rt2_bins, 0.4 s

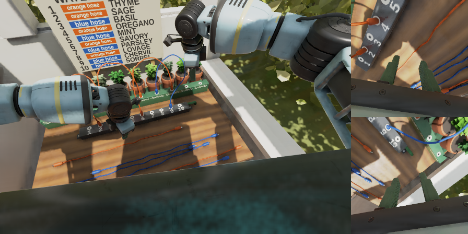R 586 -141 253, 18 -16 -97, 95 -24 21, 40. L 447 172 95, 8 24 -97, -81 -56 -20, 40. Base. Camera 106 -9 619, 59 -7 -80, -12 -99 0

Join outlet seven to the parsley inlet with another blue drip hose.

0 89 107 87 63 155 159 162 109 144 123 174 174 102 162 128 128 128
